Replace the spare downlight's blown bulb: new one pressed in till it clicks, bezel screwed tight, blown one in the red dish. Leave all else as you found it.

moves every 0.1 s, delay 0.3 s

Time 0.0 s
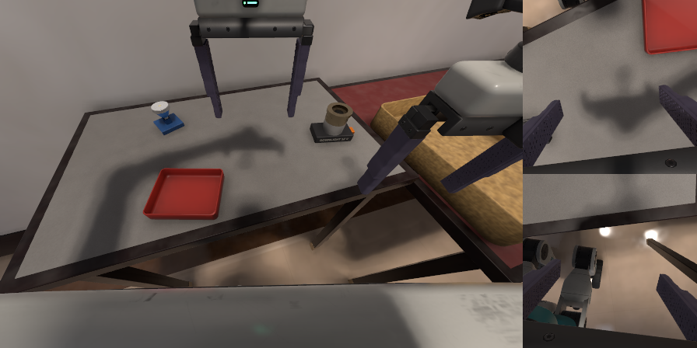C553 R558561289500600500600500502128e618485245 L497552327500600500400500498128e430491292

hold
R500493500
R500483500
R500472500
R500464499
R500465500
R500474500
R500485500
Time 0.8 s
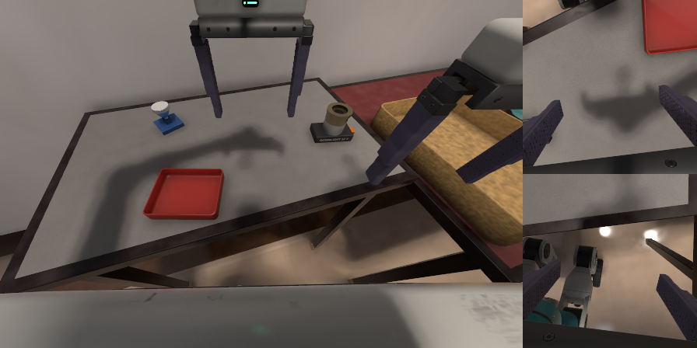C553 R558549289499600500600501502128e617482242 L497552327500600500400500498128e430491292

hold
hold
hold
R500500500
hold
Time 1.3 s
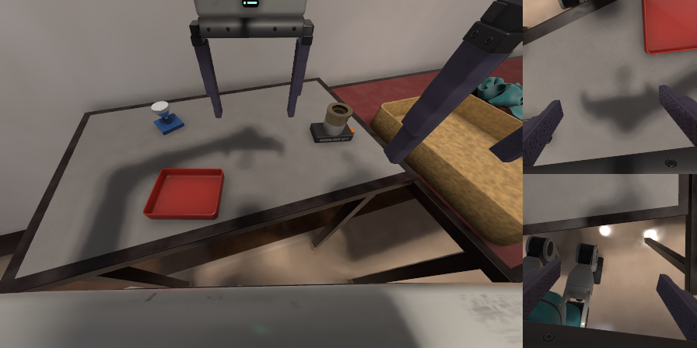C553 R558542289500600500600500502128e615481241 L497552327500600500400500498128e430491292

R500499500500501501500
R502498501500504502500
R504496502501507503500
R506494503501510505500
R508492503501513506500
R510491503501516508500
R511490504500519510500e514516485
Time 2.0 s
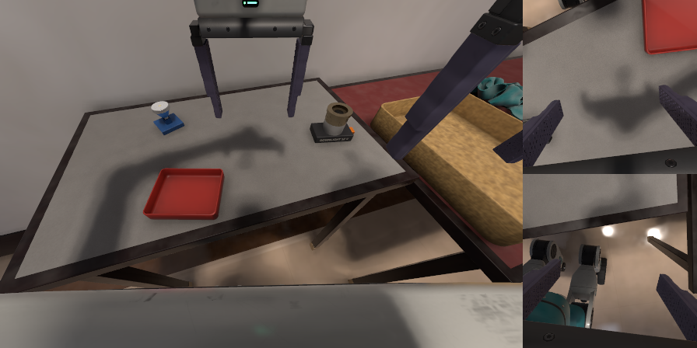C553 R559540290496600501600504494128e618483239 L497552327500600500400500498128e430491292

R512489504499521513500e515519484
R513488504499523514500e517524485
R514489504497525516500e518529487
R514490504495525518500e517532489
R514491505493524520500e517536492
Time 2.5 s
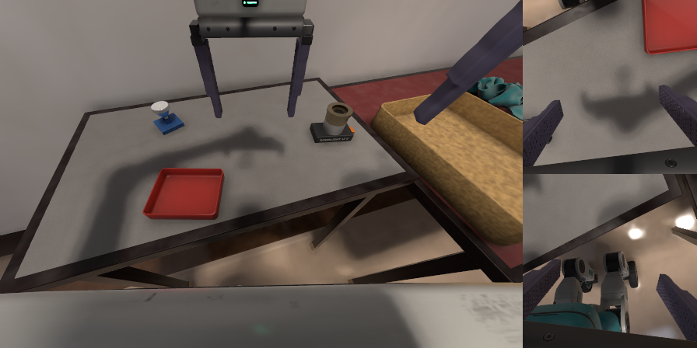C553 R565535292477597505589523461128e626493231 L497552327500600500400500498128e430491292

R512492505490524521500e516540496
R510493506488523523500e513542502
R507494507485520523500
R503496508482517523500
R498497509479514523500
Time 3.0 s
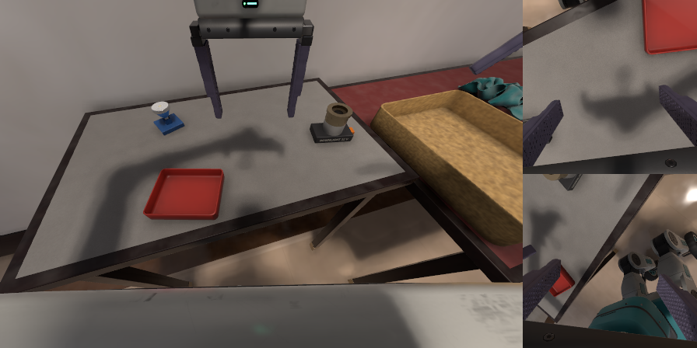C553 R572530294446583511548541422128e635515228 L497552327500600500400500498128e430491292

R492497511477510522500e500542529 Le500500500
R486496511475506520500e496540536
R479494512473503517500
R473494513471499513500
R468493513472496508500
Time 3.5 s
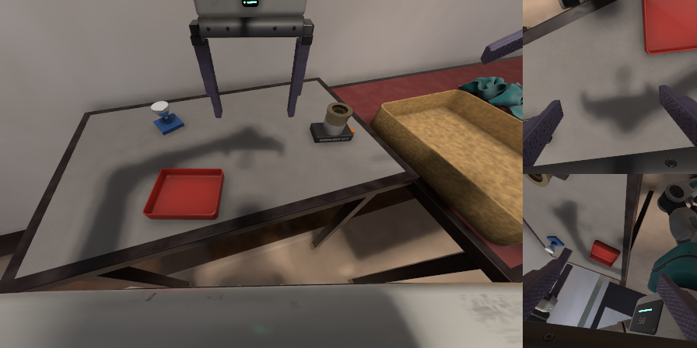C553 R571527299417556503509519402128e637538242 L497552327500600500400500498128e430491292

R464496515473496501500e478508550
R463503520475498494500e477497546
R465513526479501488500e477490541
R469522531484505483500e478485535
R473527531488507479500e480481528
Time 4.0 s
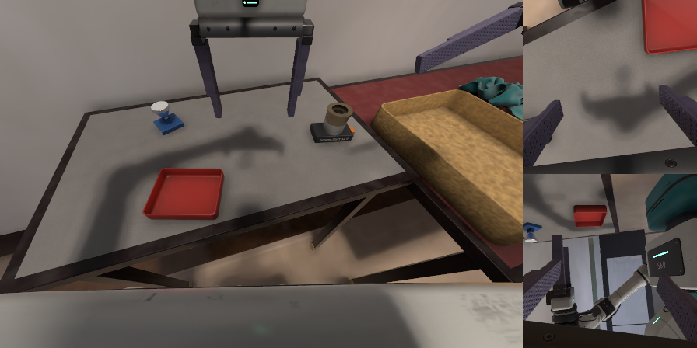C553 R555524307411538475512468406128e626546269 L497552327500600500400500498128e430491292

R477528530490509477500e480478525
R482527530492510476500e480476523
R487526528494511476500e480473519
R492524527496512475500e480472516
R497520526499513475500e482471511
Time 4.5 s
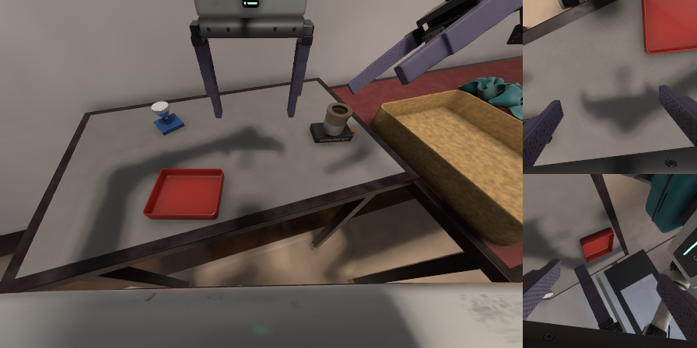C553 R539537323426560469486443419128e613535287 L497552327500600500400500498128e430491292

R502516525500513476500e482470508
R507512524502513477500e482472507
R511508523503513479500e483474505
R513504522504513480500e484474502
R515500520505512482500e485477502
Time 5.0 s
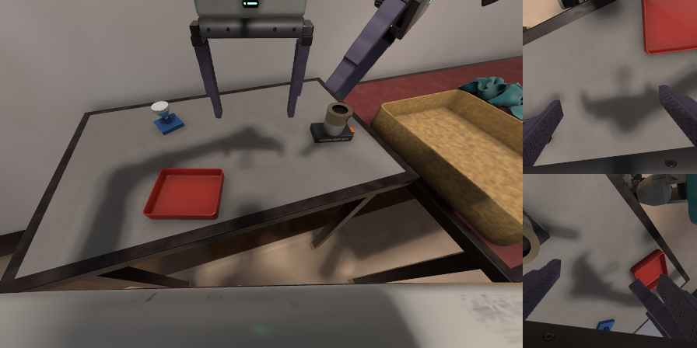C553 R537548337455587478445454431128e602519294 L497552327500600500400500498128e430491292

R515497518505511484500e487480500
R515495515505511486500e488482500
R514494513505510487500e490484498
R513494511505507489500e492486497
R511494508504506492500
